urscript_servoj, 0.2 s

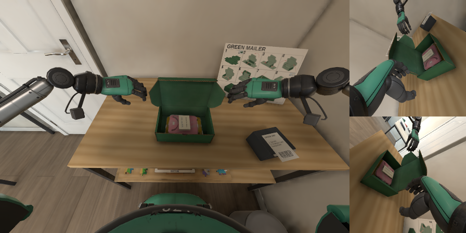R joints 112 88 -114 117 126 -38 -76, 463 -251 191, 41 15 -90, 20 95 24, 52, tips 15 13 124, 22 80 125, 4 80 125, -12 81 121, -28 84 110. L joints 35 67 -29 120 93 -50 -49, 470 165 192, 40 -15 -90, -18 95 -24, 52, tips 15 -13 124, 21 -81 125, 4 -81 125, -12 -82 122, -27 -83 109. Torso joints 269. Base. Head 1 45. Camera 122 1 517, 63 1 -77, 1 -100 0
servoj([1.9635, 1.5402, -1.9966, 2.0367, 2.2016, -0.6679, -1.3210]) # right
rq_move(117) # right
set_thumb([0.015, 0.013, 0.124]) # right
set_index([0.022, 0.080, 0.125]) # right
set_middle([0.004, 0.080, 0.125]) # right
set_ring([-0.012, 0.081, 0.121]) # right
set_little([-0.028, 0.084, 0.110]) # right
servoj([0.6106, 1.1743, -0.5143, 2.1026, 1.6305, -0.8677, -0.8590]) # left
rq_move(116) # left
set_thumb([0.015, -0.013, 0.124]) # left
set_index([0.021, -0.081, 0.125]) # left
set_middle([0.004, -0.081, 0.125]) # left
set_ring([-0.012, -0.082, 0.122]) # left
set_little([-0.027, -0.083, 0.109]) # left
set_torso([0.269])
set_base([0.000, 0.000, 0.0000])
set_head([0.0119, 0.7885])

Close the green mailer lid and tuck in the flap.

servoj([1.9478, 1.4912, -1.9863, 1.9358, 2.3372, -0.7193, -1.2890]) # right
rq_move(65) # right
set_thumb([0.015, 0.003, 0.124]) # right
set_index([0.021, 0.090, 0.125]) # right
set_middle([0.004, 0.090, 0.125]) # right
set_ring([-0.012, 0.090, 0.121]) # right
set_little([-0.028, 0.092, 0.109]) # right
servoj([0.6421, 1.1242, -0.5081, 2.0014, 1.7293, -0.9332, -0.8210]) # left
rq_move(66) # left
set_thumb([0.015, -0.003, 0.124]) # left
set_index([0.021, -0.089, 0.125]) # left
set_middle([0.004, -0.089, 0.125]) # left
set_ring([-0.012, -0.090, 0.122]) # left
set_little([-0.027, -0.089, 0.109]) # left
set_base([0.000, 0.000, 0.0001])
set_head([0.0094, 0.7880])
